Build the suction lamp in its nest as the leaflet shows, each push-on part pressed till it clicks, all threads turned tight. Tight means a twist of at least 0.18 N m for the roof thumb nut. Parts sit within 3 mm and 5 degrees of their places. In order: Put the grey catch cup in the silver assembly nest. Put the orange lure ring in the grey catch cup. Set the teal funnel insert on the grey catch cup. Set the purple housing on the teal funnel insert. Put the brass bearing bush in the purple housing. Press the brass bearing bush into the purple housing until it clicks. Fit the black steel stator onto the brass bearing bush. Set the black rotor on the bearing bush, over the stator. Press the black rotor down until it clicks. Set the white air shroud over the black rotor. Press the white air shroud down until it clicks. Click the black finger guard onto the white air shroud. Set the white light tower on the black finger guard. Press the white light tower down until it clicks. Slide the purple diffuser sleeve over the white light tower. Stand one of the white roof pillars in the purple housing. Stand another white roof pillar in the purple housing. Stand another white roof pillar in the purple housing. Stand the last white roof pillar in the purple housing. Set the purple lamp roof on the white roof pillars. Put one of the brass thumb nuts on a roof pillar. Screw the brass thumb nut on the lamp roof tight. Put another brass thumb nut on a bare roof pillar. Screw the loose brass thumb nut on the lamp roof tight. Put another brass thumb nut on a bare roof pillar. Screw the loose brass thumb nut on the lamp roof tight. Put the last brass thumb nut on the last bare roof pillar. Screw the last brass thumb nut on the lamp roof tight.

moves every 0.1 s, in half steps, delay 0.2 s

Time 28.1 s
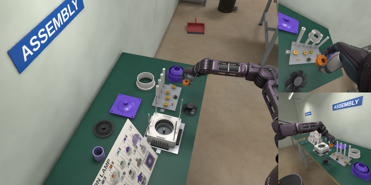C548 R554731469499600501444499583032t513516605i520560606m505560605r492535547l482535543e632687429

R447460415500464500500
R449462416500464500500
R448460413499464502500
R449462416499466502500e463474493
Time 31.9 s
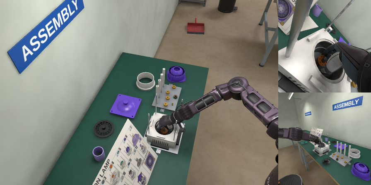C548 R521773419498600501403498522032t512516604i520560605m506560605r492536547l482535543e604699425

Ri500504500m500503500
hold
hold
Rm500502500r500500501l500500501
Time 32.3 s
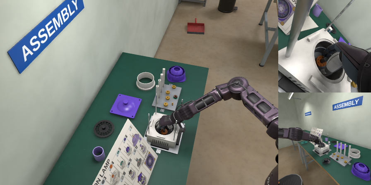C548 R521773419498600501403498522038t512513605i520564605m506563605r492536547l482535543e604699425

hold
hold
hold
R501484498
R501464498t500506500i500495500m499496500r500498508l501498507e507476504
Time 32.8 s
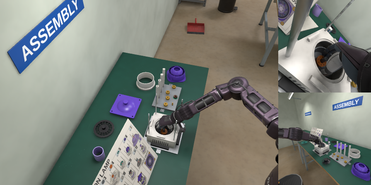C548 R521773419498600501403498522040t512512605i520565605m506565605r492536548l481535543e604699425

R501440498
R500422496i500495500m500495500
R500408496498500499500i500499500m500499500
R501398498t501506499i500497500m500497500r500500499l500500499
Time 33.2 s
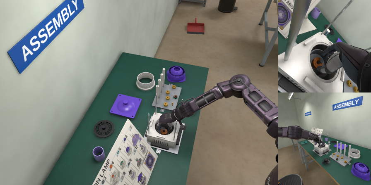C548 R521766419498600501403498522033t512516605i520561605m505562605r492534554l482533549e606695425

R501394498t500502500i500499500m500499500r499500500l500500499e517458502
R502396496t501506499i500496499m500497499r500500499e512458499
R499394497t500499500i500501500m500499500r500500501l500500501e514460498
R500394496i500501500m500500501e506464496
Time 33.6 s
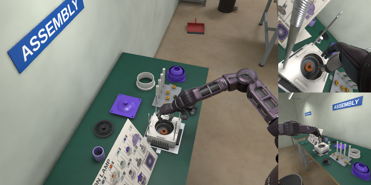C548 R521745419498600500403498522025t513521604i520558605m505559605r492533555l482533549e610687426

R499394488500498500500m500501501e501464494
R498400477500496500500e496462491
R492426449500490500500
R488456422500484500500
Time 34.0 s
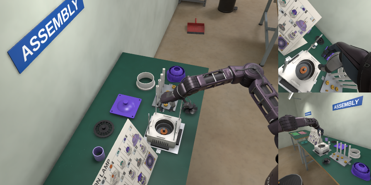C548 R521722418498600500402498522025t513521604i520558605m505559606r492533556l482533550e611679425

R486494408501482498500
R486526403501482498500
R486544403500482500500e463500486
R487548406500482500500e461502485
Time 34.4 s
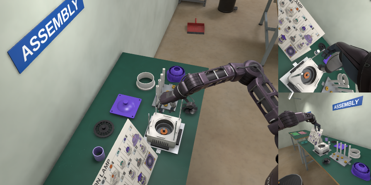C548 R519712404499600500401499512026t513520604i520558605m505559606r492533556l482533550e607673423

R487548406500482500500e455506482
R487550406500480500500e451508477
R486550408500482500500
R486548408500482500500
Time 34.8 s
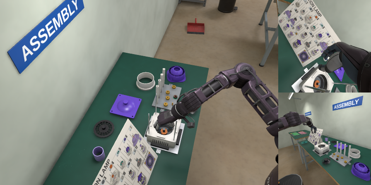C548 R516722383499600500400499498026t513520604i520558605m505559606r492533556l482533550e597674419

R487546406500482500500
R489546407499482502500
R489548407499482502500
R488548409500482500500e445524454
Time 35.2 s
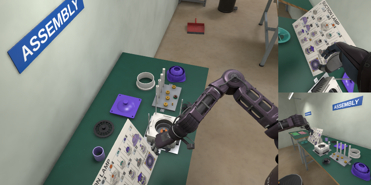C548 R512733364500600500401500485026t513520604i520558605m505559606r492533556l482533550e585677412

R487548406500482500500e444524447
R486548408500482500500e447526444
R487550406500482500500e448532438
R488548409500482500500e454532436
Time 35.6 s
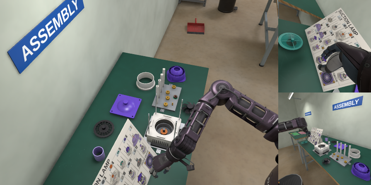C548 R509744344499600500404500471026t513520604i520558605m505559606r492533556l482533550e572683402

R488548409500482500500
R489548407500482500500
R488546409500482500500
R489544416499484502500
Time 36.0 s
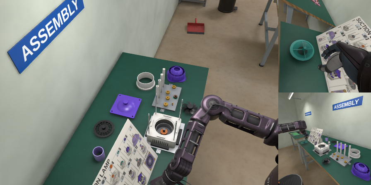C548 R506755324500600500409500458026t513520604i520558605m505559606r492533556l482533550e562690388

R493534434499488502500
R495520457500492500500
R498508481
R501502494
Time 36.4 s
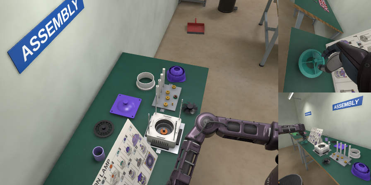C548 R503764307500600500415500448026t513520604i520558605m505559606r492533556l482533550e556698374

R501498498499500502500
hold
hold
R504510502e500500500
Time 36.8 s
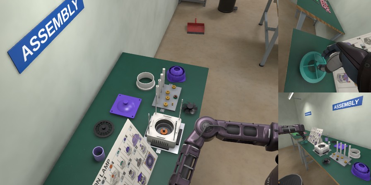C548 R503765304500600500415500447026t513520604i520558605m505559606r492533556l482533550e555699372

R503522504
R503528504
R502532501
R502530501
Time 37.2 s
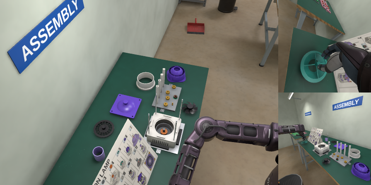C548 R503767305500600500415500447026t513520604i520558605m505559606r492533556l482533550e555700372

R503522499
R503512499
hold
hold
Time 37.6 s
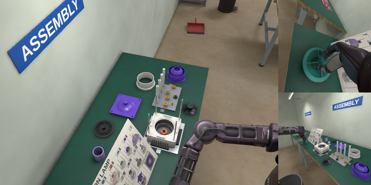C548 R503773305500600500415500447026t513520604i520558605m505559606r492533556l482533550e556704371

Rt500505500i500495500m500493499
Rt500504500i500497500m500497499
Rt500506499m500497499r500500498l500500499
Rt500503500i500496500m500496500r500500499
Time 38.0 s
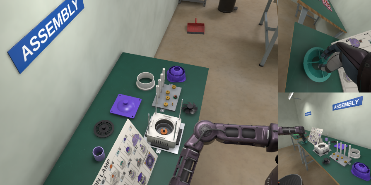C548 R503774305500600500415500447021t513522604i520556605m505555605r492533556l482533550e556705371

Rt500503500
Rt500502501i500496500m500496501r500500501
Rt500503500i500495500m500496500l500500501
Rt500504500
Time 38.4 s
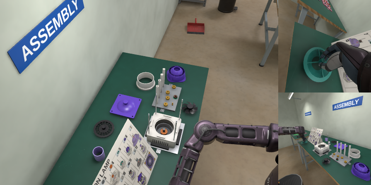C548 R503774305500600500415500447013t513527604i520552605m505551605r492533555l482533550e556705371

Rt500503499i500499499m500498499
Rt500507498i499498499m500497499r500500498l501500498
Rt501508498
Ri499496499m500496498r500500497
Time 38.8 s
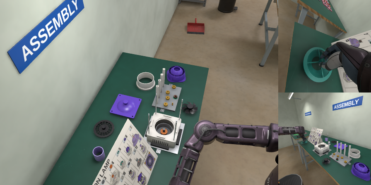C548 R503774305500600500415500447009t513528604i520550605m505549605r492533556l482533550e556705371

R501498498l501500498
R501492498t500507498m499495498r500500498
R501484498r500500498l500500498
R501476498t500508498i500496499r500500498l500500498
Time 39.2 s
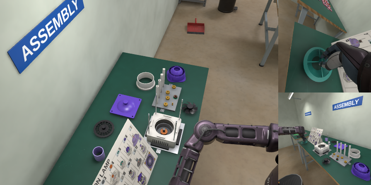C548 R503774305500600500415500447008t513529604i519550605m506549605r492533553l483533548e556705371

R501470498r500500498
R503478499t500508497r500500498l500500498
hold
hold
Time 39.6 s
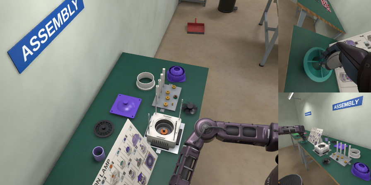C548 R503769305500600500415500447007t513529604i520549605m505548605r492533550l482533545e555702372

R501500498r500501499l500501499
hold
hold
hold
R501500498r499501499l500501499
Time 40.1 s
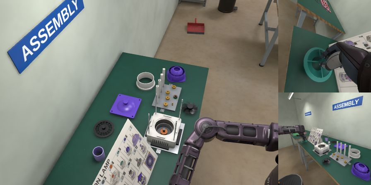C548 R503769305500600500415500447007t513529604i520549605m505548605r492534548l482534543e556701372

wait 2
R503484499
R503462499t499507498i499496498r500501499e497468501
R502432501
R503408504
R504396515500504500500
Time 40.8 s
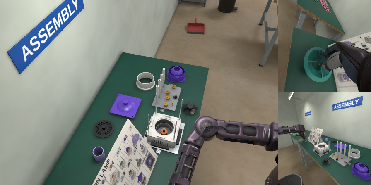C548 R503765305500600500415500447007t513529604i520549605m505548605r491535547l482535543e555698373

R507396530500506500500
R510408550500510500500e525436544
R511422566500514500500e532442552
R514438583500518500500e540454563
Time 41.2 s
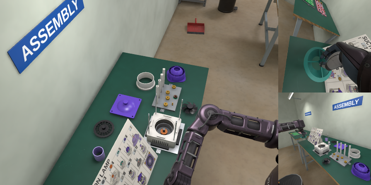C548 R504744309500600500414500449007t512529604i520549604m505548605r491536547l482535543e557685378

R516452593500518500500
R517462600500520500500
R516468602500520500500
R517470600500520500500
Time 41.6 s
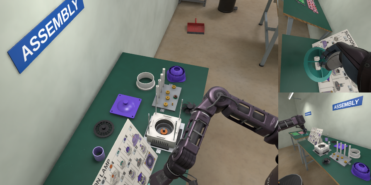C548 R507730326499600500409499459007t512529604i520549604m505548605r491536547l482535543e566675391

R517468600500520500500e560486559
R517470598502520501500e561486553
R517470600502522501500e562490549
R517470598500522500500e561496544
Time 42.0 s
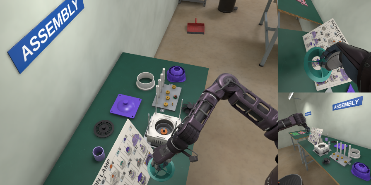C548 R510723349499600499403498474007t512529604i520549604m505548605r491536547l482535543e578672406

R517468600499520502500e562498541
R517468600499520502500
R516468602500520500500
R517468600502520501500
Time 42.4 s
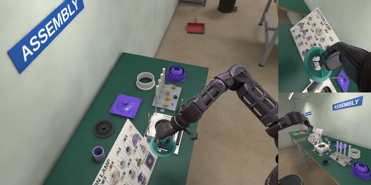C548 R514717371497600499401497489007t512529604i520549604m505548605r491536547l482535543e592671415

R517470600502522501500
R517476600500522500500e545502518
R517486600500520500500e541506516
R516514593502518501500e537518516
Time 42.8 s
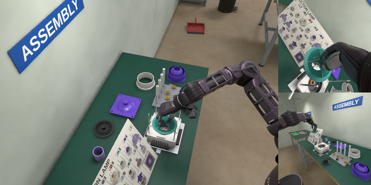C548 R518711394496600499400496505007t512529604i520549604m505548605r491536547l482535543e604673421

R512546582502518501500
R508576555500512500500
R505596530500506500500
R502606510
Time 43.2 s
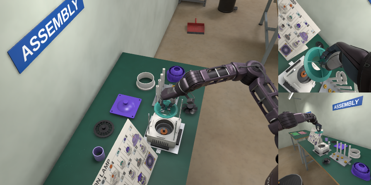C548 R521714414496600499402496519007t512529604i520549604m505548605r491536547l482535543e611676425

R500608500e496536504
R502604496e490534502
R502598496e493530501
R502576496
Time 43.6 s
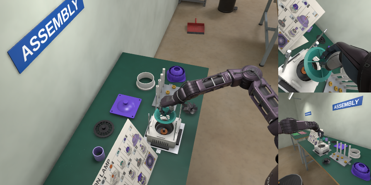C548 R521736419496600499402496522007t512529604i520549604m505548605r491536547l482535543e612685426

R501546498
R501522498
hold
hold
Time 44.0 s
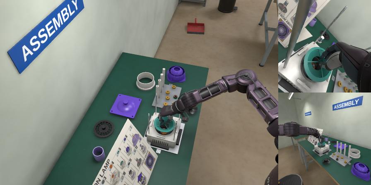C548 R521752419496600499402496522007t512529604i520549604m505548605r491536547l482535543e610690426

hold
hold
Rt501508498
R499496497
hold
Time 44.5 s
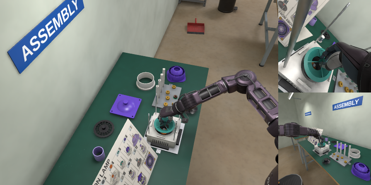C548 R521753419496600499402496522007t512529604i520549604m505548605r491536547l482535543e609691426

hold
hold
R502504496504500497500
R502512496504500496500
R501520498504500496500
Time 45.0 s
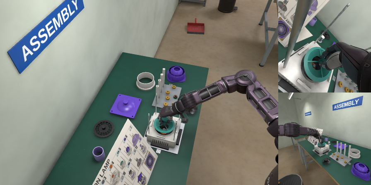C548 R521753419496600499402496522007t513529604i520549605m505548605r491536547l482535543e609690426

R501524498504500496500
R501522498
R501518498
hold
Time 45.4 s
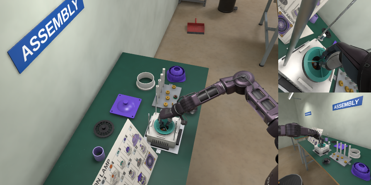C548 R521757419499600502402499522007t513529604i520549605m505548605r491536547l482535543e607692426

R502502496
hold
hold
Rt500506498i499498499m500497498
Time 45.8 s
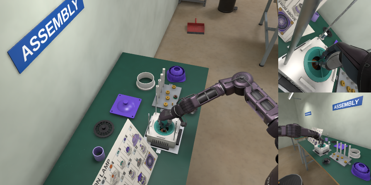C548 R522759419499600503402499522007t513529604i520549605m505548605r491536547l482535543e607693426

R501498498t500502500i500499500m500499500
Rt500499500i500501500m500501500
Rt500497500i500503500m500503500
Rt500495500i500505500m500505500
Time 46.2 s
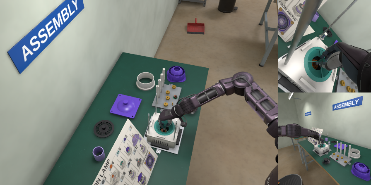C548 R522759418500600503402499522008t513529604i520549605m505549605r491536547l482535543e607693426

Rt500492500i500509500m500510500r500500503l500499503
Ri500506500m500507500r500499503
Rt500496500m501504500r500498506l501498505
R501496498t500499500i500501501r500500503l500500503
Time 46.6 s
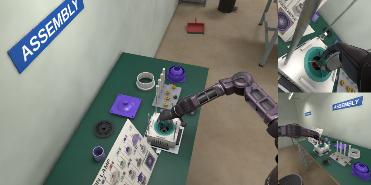C548 R522759419500600503402499522022t513522604i520556605m505556605r491535548l482534544e607693426

R501486498r500500503l500500503
R501470498
R501444498r500500502
R499420497l501500501
